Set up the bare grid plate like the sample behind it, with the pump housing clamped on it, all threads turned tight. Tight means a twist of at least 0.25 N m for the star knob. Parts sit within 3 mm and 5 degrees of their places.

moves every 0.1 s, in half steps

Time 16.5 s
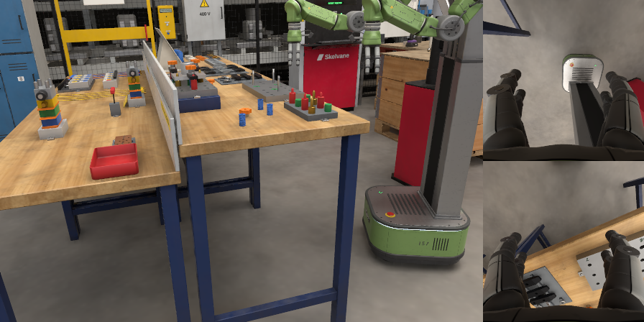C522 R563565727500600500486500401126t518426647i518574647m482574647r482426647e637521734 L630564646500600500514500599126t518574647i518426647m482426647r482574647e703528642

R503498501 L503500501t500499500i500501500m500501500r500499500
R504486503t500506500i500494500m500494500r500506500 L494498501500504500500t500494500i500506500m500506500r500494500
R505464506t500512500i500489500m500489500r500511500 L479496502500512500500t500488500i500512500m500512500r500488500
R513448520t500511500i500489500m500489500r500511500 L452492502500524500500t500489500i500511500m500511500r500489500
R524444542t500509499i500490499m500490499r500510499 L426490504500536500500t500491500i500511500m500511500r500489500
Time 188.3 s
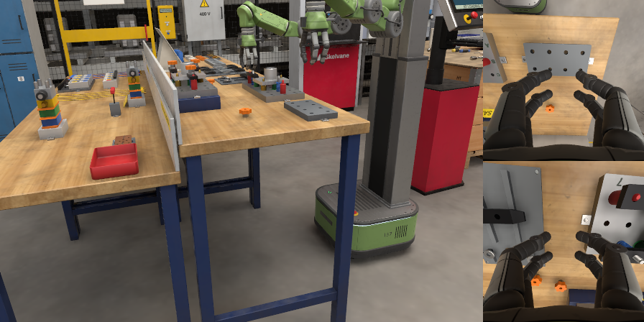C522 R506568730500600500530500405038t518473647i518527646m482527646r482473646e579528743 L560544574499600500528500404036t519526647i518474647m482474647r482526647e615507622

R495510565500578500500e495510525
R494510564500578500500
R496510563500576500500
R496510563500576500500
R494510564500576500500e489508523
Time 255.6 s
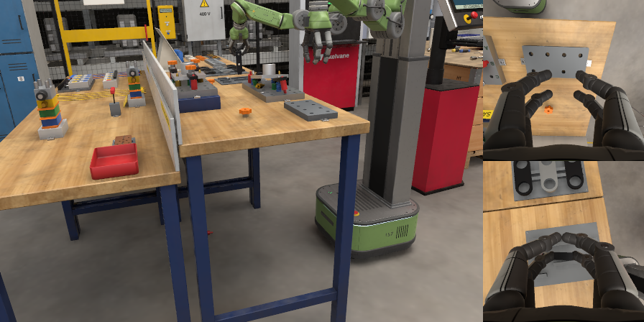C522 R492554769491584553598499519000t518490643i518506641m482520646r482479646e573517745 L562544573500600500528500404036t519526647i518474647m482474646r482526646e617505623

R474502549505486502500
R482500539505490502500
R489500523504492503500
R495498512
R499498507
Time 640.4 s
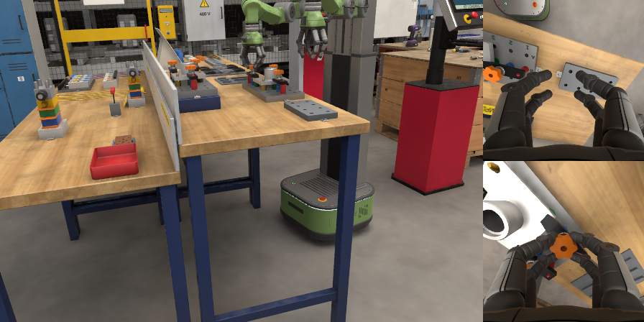C522 R511563692500600500409500542016t519485645i518516645m482517645r482484645e553508757 L564544611500600500551500414036t519526646i518474646m482473647r482527647e605504673

Ri502461475m502461475r502539477
R500498504t499527485i502460475m502460475r502539477
Ri502460475m502460475r502539477
Ri502460475m502460475r502539477
Ri502461475m502460475r502539476
Ri502461475m502460475r502539476
Ri502461475m502460475r502539477
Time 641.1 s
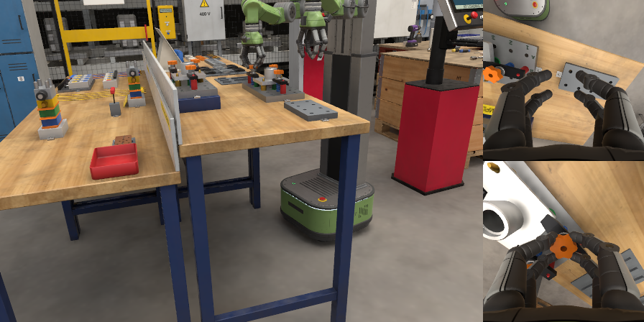C522 R511563693500600500409500542016t519484645i518516645m482516645r482484645e553508757 L564544611500600500551500414036t519526646i518474646m482473647r482527647e605504673

R501498506500518500500i502461475m502461475r502539477 L498498505500494500500t500501500i500499500
R501498506500560500500i502461475m502461475r502539477 L495500512500480500500
R501500506500598500500i502461475m502461475r502539477 L490502521500460500500
R503500505500614500500i502461475m502460475r502539476e499510498 L484506531500442500500e497508513
R503498505500616500500i502461475m502460475r502539476e499500498 L480508535500430500500e495516512
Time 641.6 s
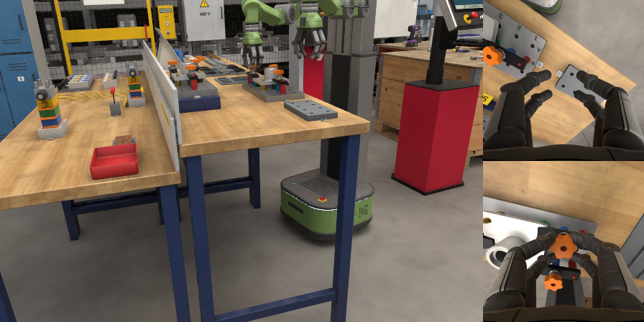C522 R511563693500600500458500591016t519484645i518516645m482516645r482484645e553510757 L561545615500600500577500436038t519527646i518473646m482473647r482527647e605504675

R503500505500616500500i502461475m502460475r502539477e499496498 L477508534500422500500e495516512
R503500505500616500500i502461475m502461475r502539476e500494500 L477506534500420500500e496510513
R503500505500616500500i502461475m502460475r502539476e500494500 L478508536500422500500e497506515
R503500505500616500500i502461475m502460475r502539476e499494498 L478508536500422500500e496506513
R503500505500616500500i502461475m502460475r502539476e499494498 L478508536500422500500e495510512
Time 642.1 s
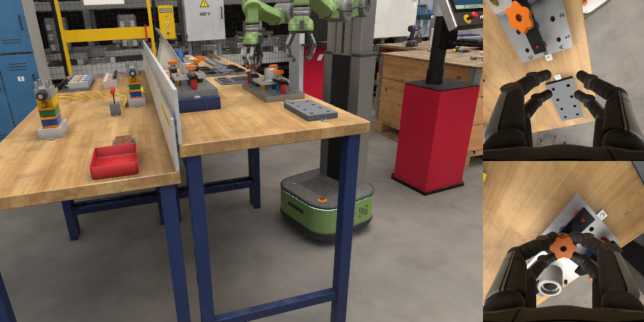C522 R511563693500600500559500581016t519484645i518516645m482516645r482484645e554509757 L555548624500600500600500504038t519527646i518473646m482473647r482527647e604507679

R503500505499616498500i502461475m502460475r502539476e499494498 L478508536500420500500e495510512
R503500505499616498500i502461475m502460475r502539476e497494499 L480510535500420500500e497508511
R503500505500616500500i502461475m502460475r502539476e499494498 L480510535500420500500e497506511
R502498504500616500500i502461475m502460475r502539476e499494498 L478508536500422500500e497506511
R502500504499616498500i502461475m502460475r502539476e499494498 L477506534501422502500e494508510
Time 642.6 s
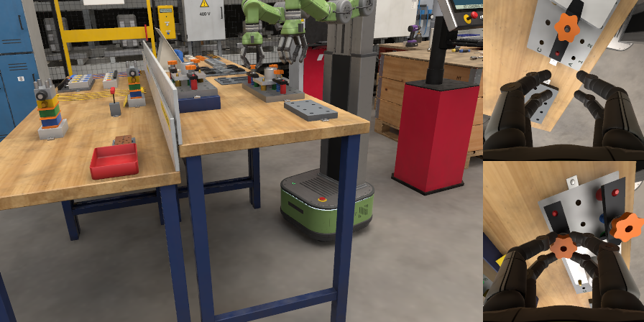C522 R511563693500600500599500488016t519484645i518516645m482516645r482484645e554507757 L548551632500600500572500569038t519527646i518473646m482473647r482527647e603509683

R502500504499616498500i502461475m502460475r502539477 L477508534500422500500e497504511
R502498504500616500500i502461475m502460475r502539477e496506497 L478510536500420500500e497504511
R502498504500616500500i502460475m502460475r502539477e499500498 L478508536500420500500e497502511
R502500504500614500500i502461475m502460475r502539477e499496498 L477506534498422501500e496504509
R502500504499614498500i502461475m502460475r502539477e499496498 L479508533498422501500e496502509
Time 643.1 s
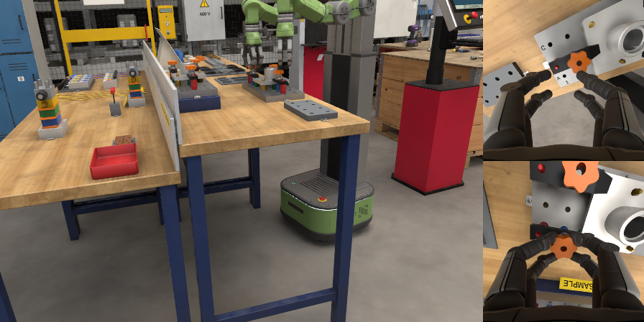C522 R511563693500600500538500408016t519484645i518516645m482516645r482484645e554507757 L542553641500600499507501600038t519527646i518473646m482473647r482527647e602510686

R502498504499616498500i502461475m502460475r502539477e497496499 L479510533501422502500e495506507
R502500504500616500500i502460475m502460475r502539477 L480510535501422502500e495502507
R502500504500616500500i502460475m502460475r502539477e499508498 L482508531500432500500e495498507
R502498504500614500500i502461475m502460475r502539477e497500499 L489504522500454500500e496498505
R500500504500616500500i502460475m502460475r502539477e499494498 L493500513500474500500e496502500
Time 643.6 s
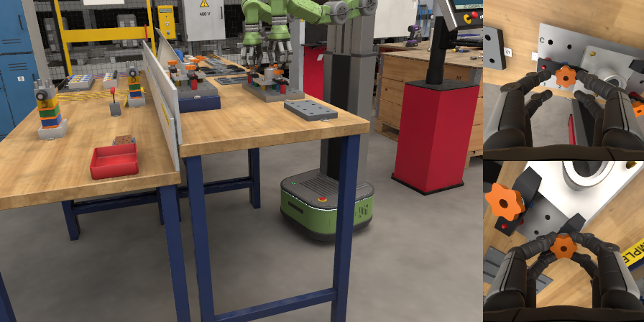C522 R511563693500600500438501422016t519484645i518516645m482516645r482484645e553508757 L537556648500600500452500588038t519527646i518473646m482473647r482527647e601510688

R500500504498616501500i502461475m502460475r502539477e498494501 L497500508500484500500e496506500
R502500504498614501500t499517492i501474487m501474487r501525488 L498498505500490500500
R500500504500614500500t500503499i500495499m500495499r500505499 L498498505
R500500504500598500500t500499500i500501500m500501500r500499500 L500498504500498500500
R503500505498566501500t500499500i500501500m500501500
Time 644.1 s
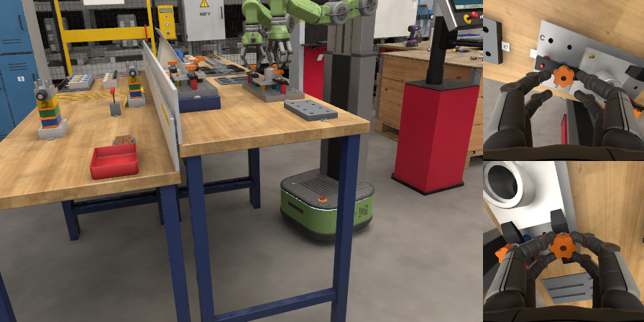C522 R511563693500600501400500499020t519482646i518518645m482518646r482482646e552520755 L537556648500600500446500584038t519527646i518473646m482473647r482527647e601511688

R503500505498536501500t500499500i500502500m500502500r500499500
Rt500499500i500502500m500501500r500498500
Rt500494500i500506500m500506500r500493500
Rt499492500i500508500r500492500 L502498504
Rt499493501i500506501m500505501
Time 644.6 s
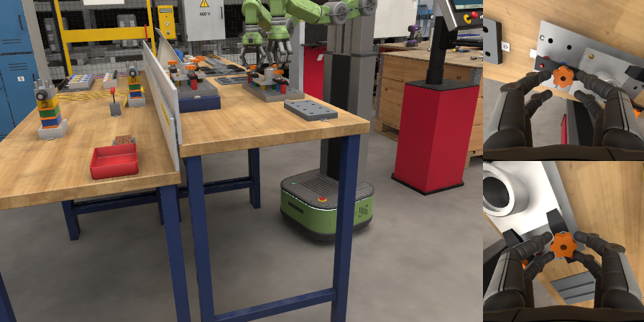C522 R511563693500600500400500509035t518474646i518525646m482524646r482475646e551526754 L537556648500600500446500584038t519527646i518473646m482473647r482527647e601511688

Rt500497501i500503501m500503501r500497501
Rt500500501
Rt500501500
hold
hold
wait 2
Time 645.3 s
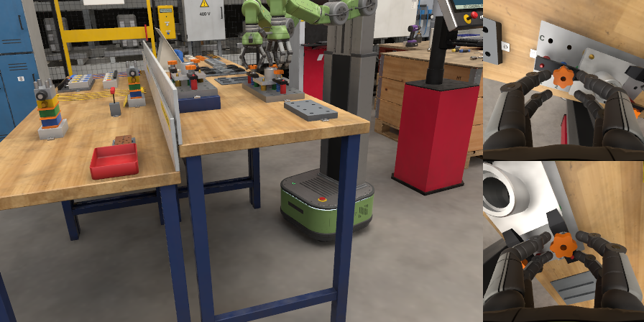C522 R511563693500600500400500509037t518474647i518527647m482526647r482473647e551526754 L537556648500600500446500584038t519527646i518473646m482473647r482527647e601511688

R501500502500450500500e497500499 L501514502
R501500502500402500500 L501528502499502503500t500498500i500503500m500503500r500496500
R501498502500382500500 L501534502t500492500i500508500m500508500r500491500
R501496502500380500500 L503530501t500489500i500511500m500511500r500489500
R501498502500380500500 L503518501t500493500i500505500m500505500r500494500
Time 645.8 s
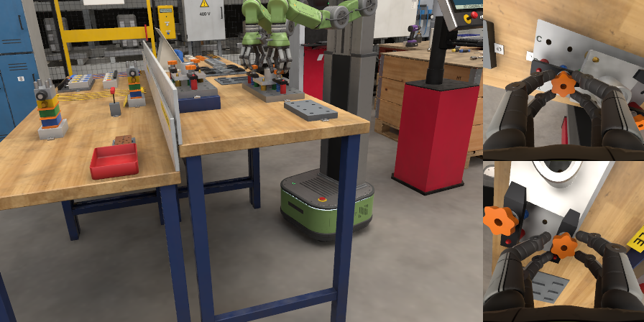C522 R511563693500600500432500427037t518474647i518527647m482526647r482473647e552524754 L537563648499600500447500585022t519519646i518481647m482481647r482519647e601515688

R501500502500380500500 L501506502t500496500i500505500m500505500r500499499
R501500502500380500500 Lt500495498i500509497m500509497r500490496
R501498502500382500500 Lt499484493i500525489m500525489r500474488
R501500502500382500500 Lt499475487i500537479m500537479r500462479
R501500502500380500500 Li500535480m500535480
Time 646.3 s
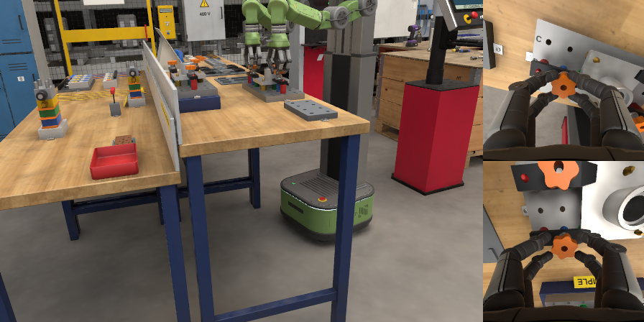C522 R511564693500600500535500406037t518474647i518527647m482526647r482473647e552520755 L537563648499600500447500585014t519515645i518485645m482485645r482515645e601515688

R503498501500380500500 Lt499479489i500532482m500532482r500466481
R501498502500380500500e502474504 Lt499480490i500530483m500530483r500468482e497502499
R501498502500380500500 Lt499481491i500529484m500529484r500469483
R502500504500380500500 Lt499484493i500526487m500526487r500473487
R502500504501382502500 Lt499487495i500521491m500521490r500477490
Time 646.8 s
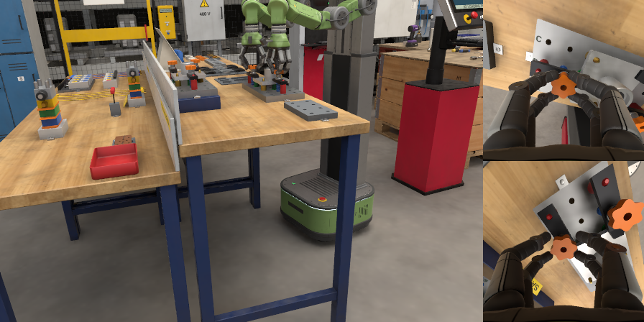C522 R511564693501600500599500489037t518474647i518527647m482526647r482473647e553514756 L537563648499600500447500585014t519515645i518485645m482485646r482515646e601515688

R501498502498380501500 Lt499486494i500522489m500523489r500476489
R503498501500380500500
R501498502500380500500 Lt499486494i500522490m500522490r500476489
R501498502500380500500 Li500521490r500477489
R499500503498380501500
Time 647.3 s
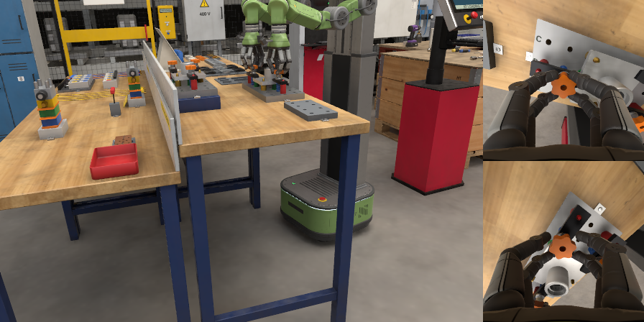C522 R511563693500600500554500584037t518474647i518527647m482526647r482473647e553509757 L537563648499600500447500585014t519515645i518485645m482485646r482515646e601515688

R501500502498382501500 Li500522489m500522489r500476488
R502498504500382500500 Lt499485493i500524489m500524488r500475488
R501498502500380500500e499494498
R501498502500380500500t500503500i500497500m500497500r500503500
R501498502500380500500t500508500i500492500m500491500r500509500e499502498 Lt499484493i500525488m500525488r500474487
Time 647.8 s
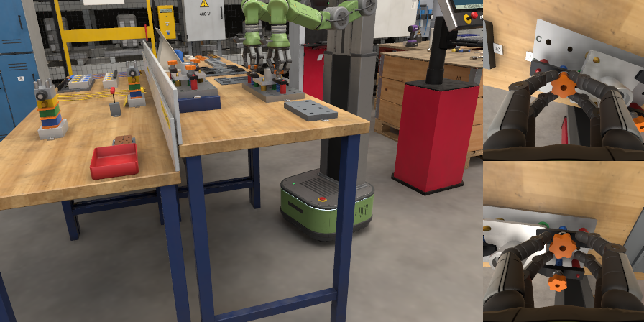C522 R511563693500600500449500586034t518475647i518525647m482525647r482475647e553506757 L537563648499600500447500585014t519515645i518485646m482485646r482515646e601516688

R501498502498388501500t500504500i500497500m500498500r500503500 Lt499483492i500526487m500526486r500472486
R501500502498430501500t500509497i500487496m500487496r500514496
R501498502500474500500t500519492i500471487m500472487r500529487
Rt500527487i500462479m500463479r500537479
Rt500523489i500466482m500470484r500531483
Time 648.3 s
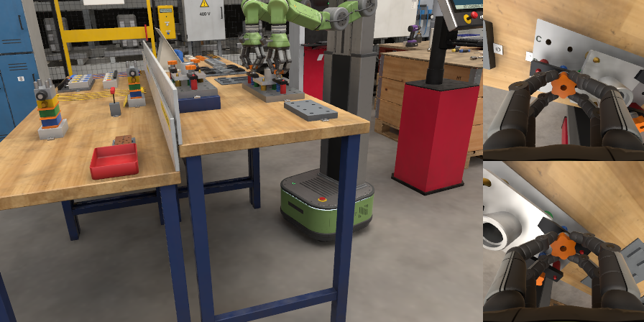C522 R511564693500600500418500557017t519484645i518517645m482513644r482486644e554506757 L537563648499600500447500585014t519515645i518485645m482485645r482515646e601516688

Rt499520491i500471486m500475488r500527487
Rt499521490i500469484m500473486r500528485
Rt499524488i500465481m500470483r500532482
Rt499519492i500471486m500475488r500526487
R501496502500526500500t499523488i500465481m500470483r500532482 L501498502500526500500
R501496502500574500500t499526486i500461477m500466479r500535478 L501498502500574500500
R501496502500608500500i500463478m500467480r500534479 L501500502498608501500
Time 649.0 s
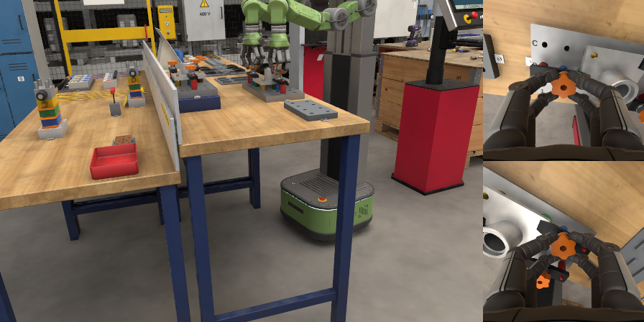C522 R511564693500600500434500575016t519484645i518516645m482512644r482486644e553507757 L537563648499600500470500595014t519515645i518485645m482485645r482515646e601517688

R501496502500618500500t499521490i500469484m500474486r500528485 L502500504498618501500
R501496502500620500500t499523488i500466481m500471483r500532482 L502498504499620498500
R499496503500620500500t499526486i500463478m500467480r500535479 L501500502499620498500
R500496504500620500500t499527485i500461476m500465478r500537477 L502500504500620500500
R500496504501620502500 L502498504500620500500
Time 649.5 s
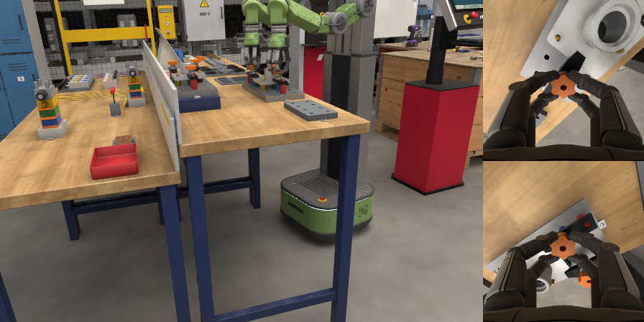C522 R511564693501600500537500593016t520484645i518516645m482512644r482486645e553513757 L537563648499600500571500570014t519515645i518485645m482485645r482515646e600521688

R499496503500620500500m501466479 L502498504498620501500
R500496504500620500500i501462477m501467479r501536477 L502498504498620501500e498502501
R498496505500620500500 L502498504499620498500
R498496505500620500500e495508496 L502498504499620498500e496500497
R501496506500620500500e496498497 L502498504498620501500e499500498
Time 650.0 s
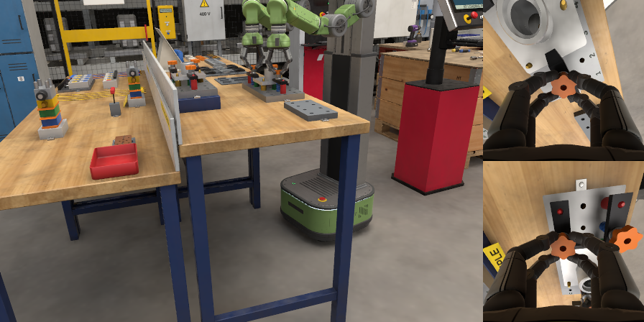C522 R511564692500600500600500509015t520485645i518516645m482512644r482486644e553518756 L537564648500600500595500468014t519515645i518485645m482485645r482515646e600523687

R501496506500620500500t498526486i501462477m501467480r501536478 L502498504498620501500
R501496506500620500500 L502498504500620500500e497500499
R501496506500622500500 L502498504500620500500
R501498506500622500500i501463477m501467479r501535478 L504498503498620501500t499483492i500527486m500527486r500472485e497500499
R501498506500620500500i501463478m501467480r501535479e495510496 L504498503498620501500e500496500
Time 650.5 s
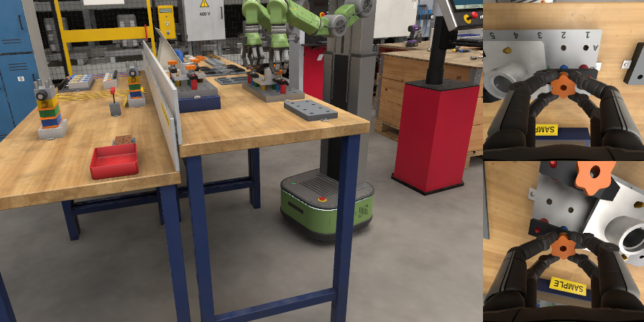C522 R511564692500600500552500414015t519485645i518516645m482512644r482487644e552522755 L537564648499600500514500401014t519515645i518485645m482485645r482515646e600523687

R504496507500620500500 L501500502497620499500
R503498505500620500500t499525487i501463478m501467480r501534480 L501500502499620498500e496500497
R503498505499618498500 L502498504500620500500
R503498505499620498500t498524488i501464479m501468481r501533481e496506497 L501498502500622500500e499500498
R505498504500620500500t498523488i501464479m501468481r501532481e500494500 L501498502498620501500
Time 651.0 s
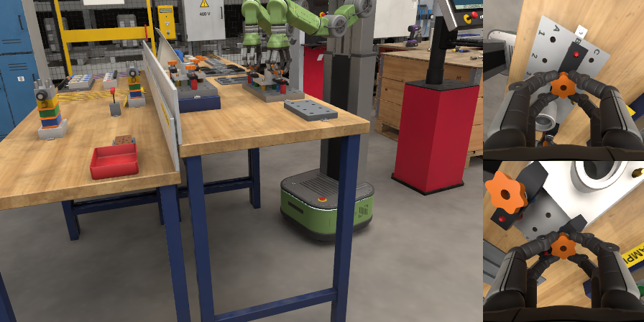C522 R511564693500600499447500415015t519485645i518516645m482512644r482487645e552525754 L537564648500600500418500443014t519514645i518485645m482485645r482515645e600523687

R505498504500620500500i501465480m501469482r501532482 L502498504498620501500
R502498504500620500500t499512495i501481492m501483493r501517493 L501498502500620500500t499485493i500524488m500524488r500475488
R502498504499620498500t501500500i500499500m500499500r500501500 L501498502500620500500t499495498i500511495m500511495r500488495
R504498503499594498500t500499500i500501500m500501500r500499500 L501498502500594500500t499508501i500495500m500494500r500505500
R502498504500546500500m500501499 L501500502500546500500t499512501i500489501m500489501r500511501
